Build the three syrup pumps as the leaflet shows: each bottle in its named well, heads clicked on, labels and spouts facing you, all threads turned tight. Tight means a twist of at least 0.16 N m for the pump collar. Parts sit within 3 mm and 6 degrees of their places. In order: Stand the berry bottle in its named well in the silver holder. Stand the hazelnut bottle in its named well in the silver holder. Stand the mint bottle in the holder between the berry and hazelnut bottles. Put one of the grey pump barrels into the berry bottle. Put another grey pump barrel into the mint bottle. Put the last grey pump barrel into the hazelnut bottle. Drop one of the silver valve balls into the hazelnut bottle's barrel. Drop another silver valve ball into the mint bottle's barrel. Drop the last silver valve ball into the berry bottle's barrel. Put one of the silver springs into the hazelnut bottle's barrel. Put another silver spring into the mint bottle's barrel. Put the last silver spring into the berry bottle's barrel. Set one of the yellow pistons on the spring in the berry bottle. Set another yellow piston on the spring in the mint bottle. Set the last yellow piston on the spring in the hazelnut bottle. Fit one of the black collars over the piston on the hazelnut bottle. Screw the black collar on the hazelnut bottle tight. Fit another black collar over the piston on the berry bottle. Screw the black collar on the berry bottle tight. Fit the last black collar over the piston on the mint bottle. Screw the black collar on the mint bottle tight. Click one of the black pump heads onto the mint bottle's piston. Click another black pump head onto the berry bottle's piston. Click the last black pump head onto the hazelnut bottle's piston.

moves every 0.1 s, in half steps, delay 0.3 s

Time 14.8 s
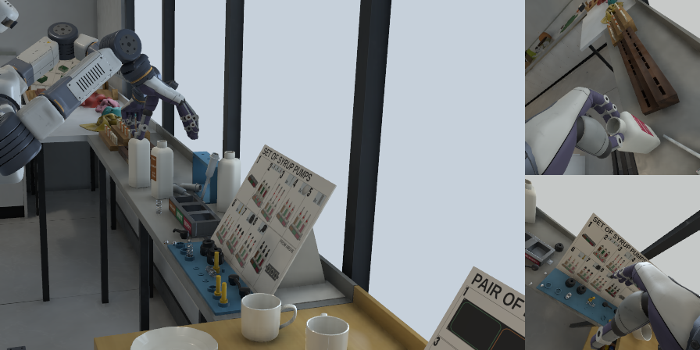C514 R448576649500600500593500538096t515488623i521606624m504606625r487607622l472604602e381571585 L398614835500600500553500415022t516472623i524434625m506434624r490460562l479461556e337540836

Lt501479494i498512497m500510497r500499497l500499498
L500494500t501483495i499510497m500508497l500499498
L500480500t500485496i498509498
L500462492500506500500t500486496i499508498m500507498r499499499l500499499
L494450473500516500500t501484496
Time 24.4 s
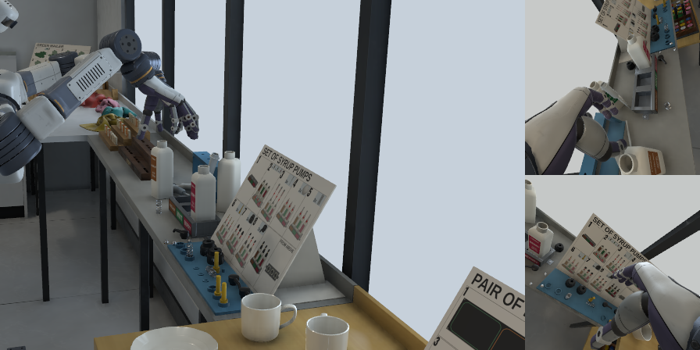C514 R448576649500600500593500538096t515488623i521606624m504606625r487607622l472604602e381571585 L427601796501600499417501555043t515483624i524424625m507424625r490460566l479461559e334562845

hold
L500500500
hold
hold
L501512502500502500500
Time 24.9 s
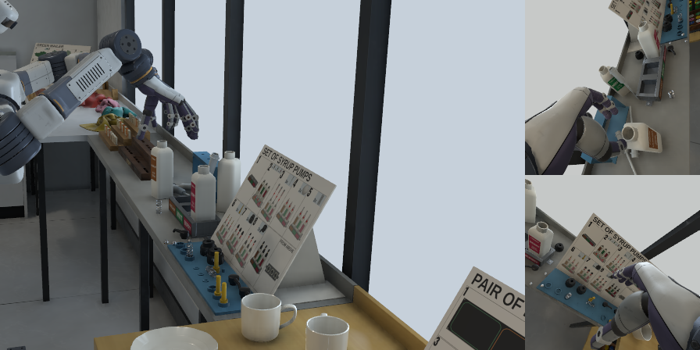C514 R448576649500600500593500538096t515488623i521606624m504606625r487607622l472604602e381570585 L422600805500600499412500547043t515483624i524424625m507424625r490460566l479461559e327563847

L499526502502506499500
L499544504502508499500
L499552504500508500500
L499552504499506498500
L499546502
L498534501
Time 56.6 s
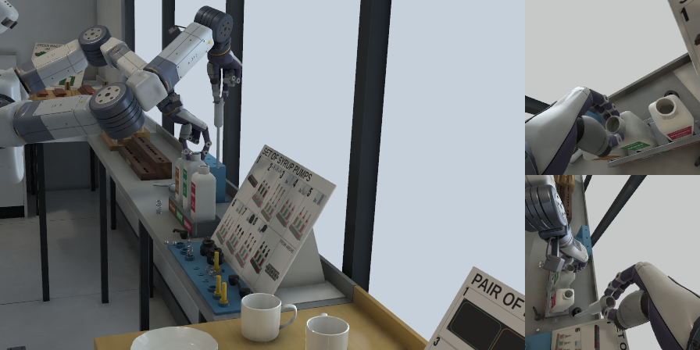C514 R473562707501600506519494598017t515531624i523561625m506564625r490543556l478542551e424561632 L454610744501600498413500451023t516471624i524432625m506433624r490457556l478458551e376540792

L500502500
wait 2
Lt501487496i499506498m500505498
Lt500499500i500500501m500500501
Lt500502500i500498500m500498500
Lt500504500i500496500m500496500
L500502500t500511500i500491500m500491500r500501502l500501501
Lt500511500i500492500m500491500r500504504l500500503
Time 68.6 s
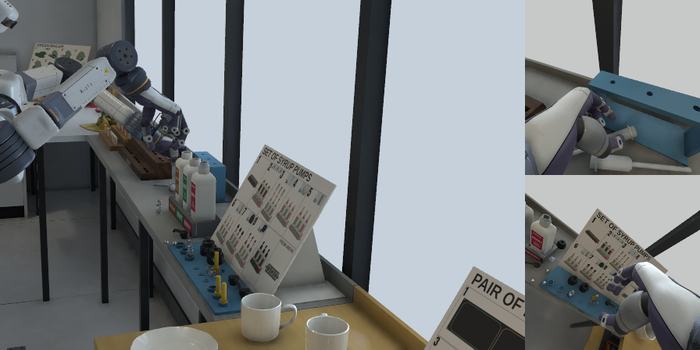C514 R446582649500600500593500538038t515521625i523573625m507573625r490540566l479539559e378574583 L441641823552582474456500410015t515475624i515432625m506457574r490460566l479461559e336569845

L501548502502502499500e502538501
L502544501e508526498
L500538500
L500528500
L500516500
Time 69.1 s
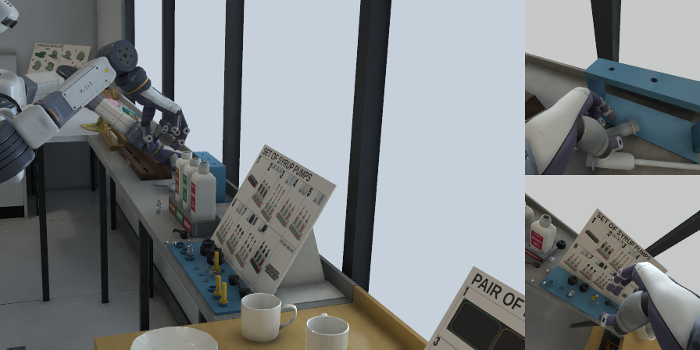C514 R446582649500600500593500538038t515521625i523573625m507573625r490540566l479539559e378574583 L441650824551582474455500411015t515475624i515432625m506457574r490460566l479461559e337576845

L500506500
hold
hold
Lt500495500i500503500
hold
Lt500495500i500503500
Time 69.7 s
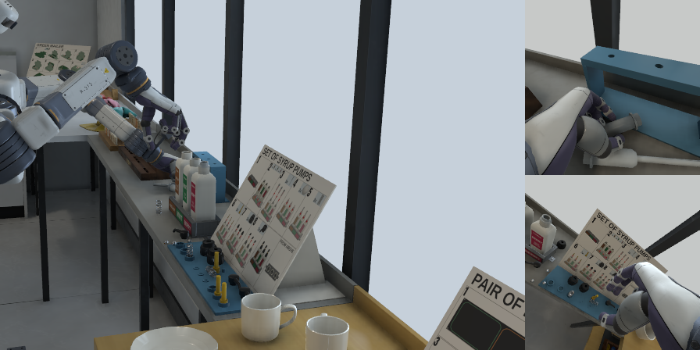C514 R446582649500600500593500538038t515521625i523573625m507573625r490540566l479539559e378575583 L441655824552582474455500411015t515475624i515432625m506457574r490460566l479461559e338579845

Lt500496500i500503500
Lt500501500i500501500
Lt501495499i501505499m500500499r500500499
Lt501488497i502511497m500500497r500500497l500500498
Lt501483494i502515495l501500497
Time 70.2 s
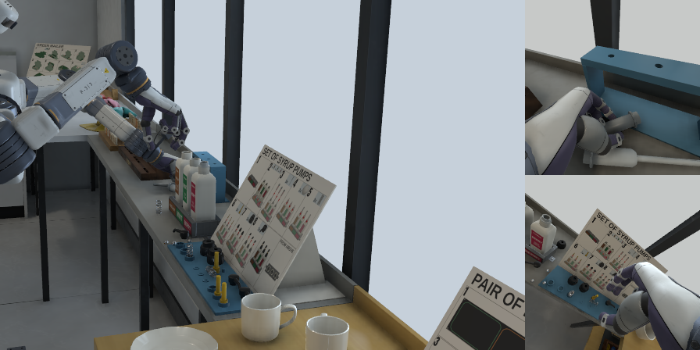C514 R446582649500600500593500538038t515521625i523573625m507573625r490540566l479539559e378575583 L441655824552582474455500411009t515470625i515435625m506457574r490460566l479461559e338579845

Li502515495m500500497r500500497
Lt501484495i502516495m500500497r500500497l501499497
Lm500500497r500500497
Lt502485496m500500497r500500497l500500498
Lm500500497r500500497l500500498
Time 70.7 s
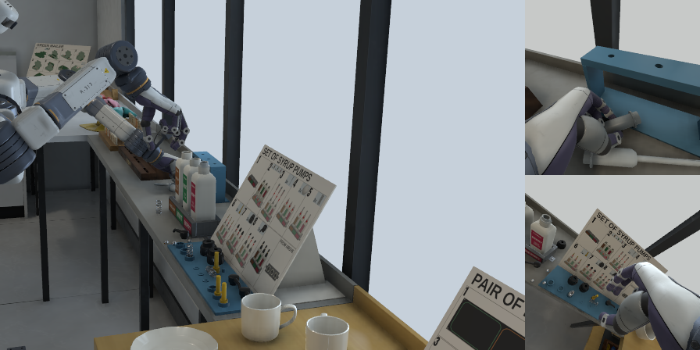C514 R446582649500600500593500538038t515521625i523573625m507573625r490540566l479539559e378575583 L441655824552582474455500411006t515467624i516436625m506456571r490460563l479461557e338579845

hold
L500492500m500500497r500499498l500499498
L500478500
L499458498
Re500498500 L497438497500504500500m500499498r499499499l500499499e485462507
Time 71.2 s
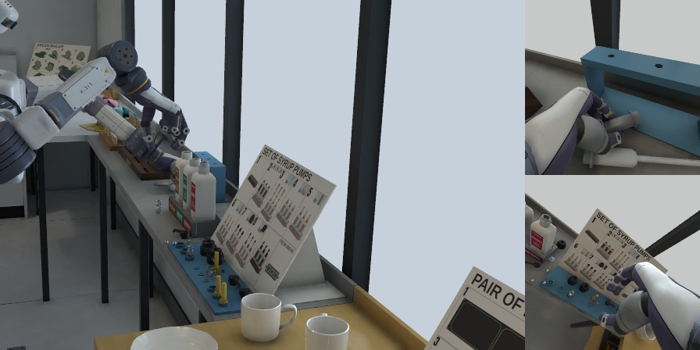C514 R446582649500600500593500538038t515521625i523573625m507573625r490540566l479539559e378575583 L441655824552582474455500411006t515467624i515436625m506456566r490460559l479460553e338579845

L484440488500516500500
L465462475500534500500
L449492461498550501500r500499499
L445506456498558501500
L442514453500560500500
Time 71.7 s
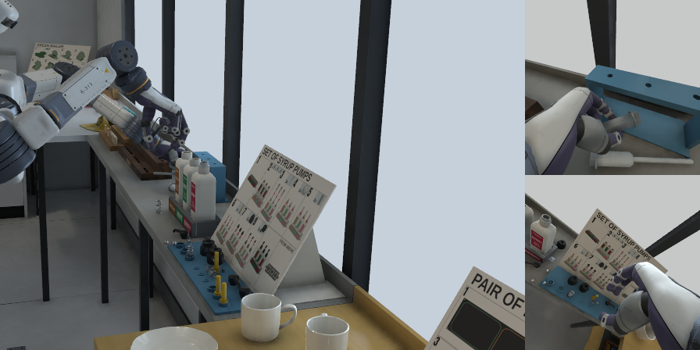C514 R446582649500600500593500538038t515521625i523573625m507573625r490540566l479539559e378574583 L439644822550582471449501414006t515467624i515436625m506455563r490459557l478459551e335573846

L442516453500560500500e461490508
L444520454500558500500e474488504
L449524457498554501500e490480501
L463532467500540500500
L481538485500522500500
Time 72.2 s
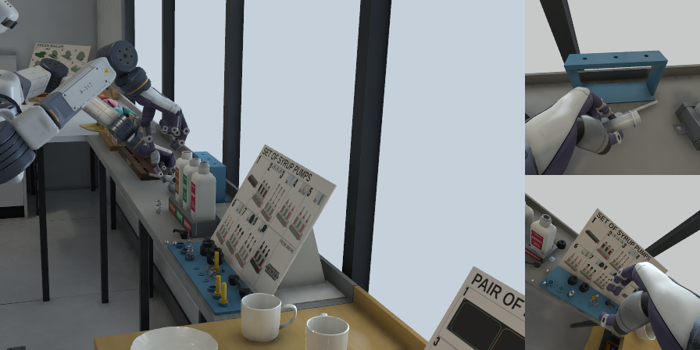C514 R446582649500600500593500538038t515521625i523573625m507573625r490540566l479539559e378575583 L426645811532582453417500444006t515467624i515436625m506455563r490458556l478459551e322571850

L493542496
L500532500
L500518500
hold
hold
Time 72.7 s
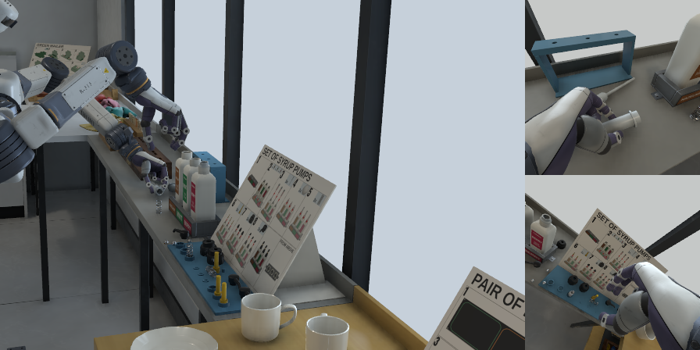C514 R446582649500600500593500538038t515521625i523573625m507573625r490540566l479539559e378574583 L418653804518582445405500469006t515467624i515436625m506455563r490458556l478459551e322570850

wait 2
Lt500492498i501508498
Lt499500500i500501500
Lt500502500i500498500
Lt500504500i500496500
Lt500508500i500493500m500500502r500501502l500501501
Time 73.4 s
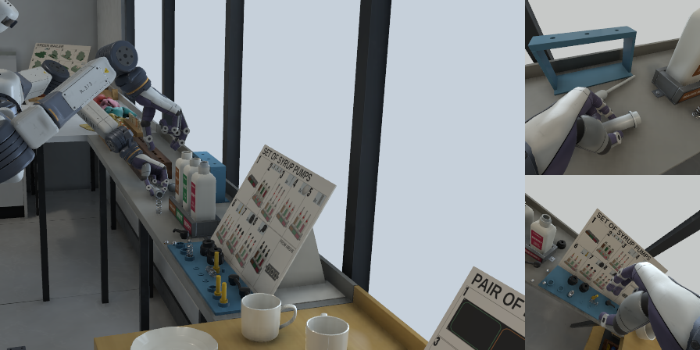C514 R446582649500600500593500538038t515521625i523573625m507573625r490540566l479539559e378574583 L418655804518582445405500469007t515468624i515436625m506455563r490458556l478459551e322573850

Lt500508500i500493500m500501506r500501504l500501504
Li500497500l500501503
Lm500500506r500501506l501501505
Lm500500506
Lr500501504l501501504
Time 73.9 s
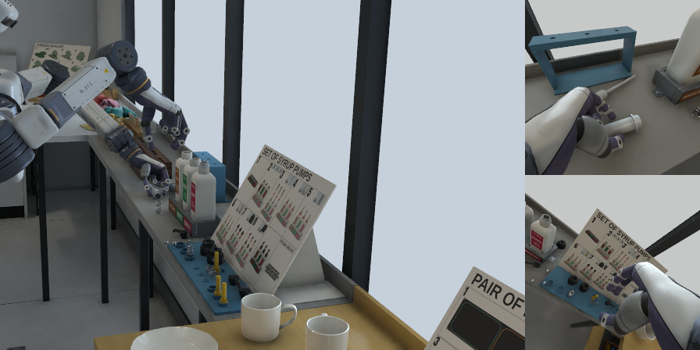C514 R446582649500600500593500538038t515521625i523573625m507573625r490540566l479539559e378574583 L418655804518582445405500469018t515476624i515429625m506456565r490459558l478459553e322573850

Lr500500502l500500502
Ll500500502
Lr500500501l500500501
L502498499
L502486499
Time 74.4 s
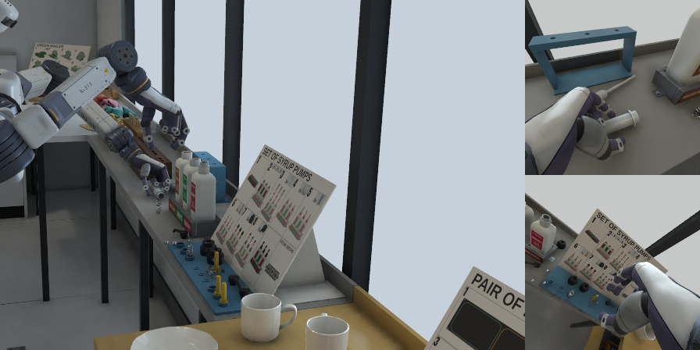C514 R446582649500600500593500538038t515521625i523573625m507573625r490540566l479539559e378574583 L418655804518582445405500469021t515478624i515428625m506456574r490460565l479461559e322573850

L500470500
L499448498506500500500e487464500
L503438495514500504500e485468500
L505450488530500510500m500500501e499486498
L507474483544498516500e524496495
L507490481552498520500e550492487
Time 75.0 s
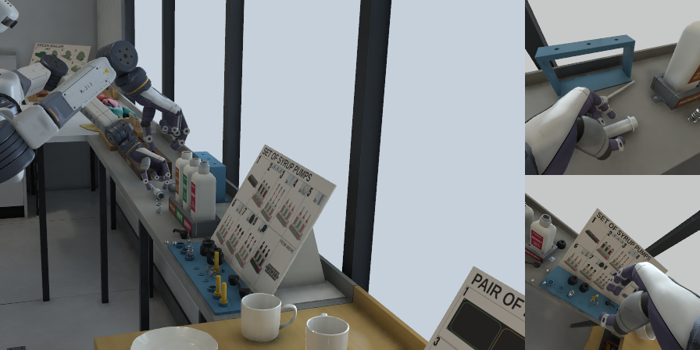C514 R446582649500600500593500538038t515521625i523573625m507573625r490540566l479539559e378574583 L418648805518583448405501469021t515478624i515428625m506456574r490460566l479461560e321568850

L509492483554498519500e572472476
L509494483556498519500
L509494483558498518500e592468459
L509496483556498521500e596482452
L509498481556500521500
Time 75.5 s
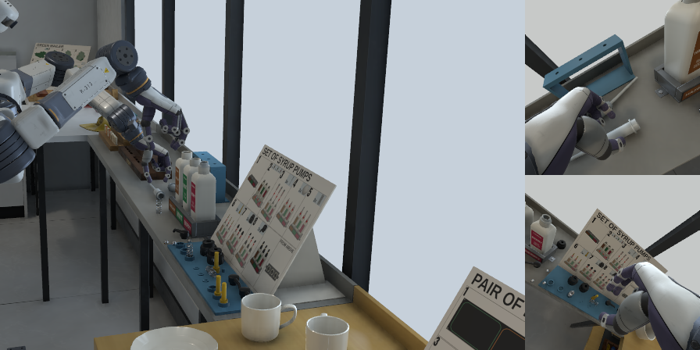C514 R446582649500600500593500538038t515521625i523573625m507573625r490540566l479539559e378574583 L419644802507597478405499468021t515478624i515428625m507457574r490460566l479461560e328564847

L509500483556500521500
L509498483556498521500
L509498483554498521500
L507500483552498520500e588486411
L507502488542498514500e567490423
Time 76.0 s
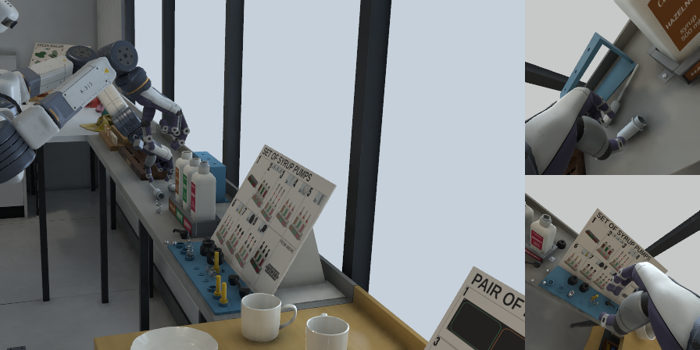C514 R446582649500600500593500538038t515521625i523573625m507573625r490540566l479539559e378574583 L421642800490595530406500466021t515478624i515428625m507457574r490460566l479461560e351558835

L503500491532500509500
L501500496516500506500
hold
L501500502501500502500
hold
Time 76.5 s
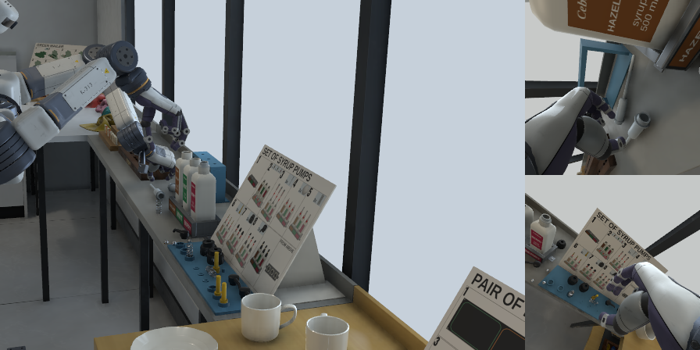C514 R446582648500600500593500538038t515521625i523573625m507573625r490540566l479539559e378575583 L422641798478576561406501465021t515478624i515428625m507457574r490460566l479461560e369556817

hold
L499512498
L499526498e504530507
L498542501500502500500e504550513
L499548502e505548509
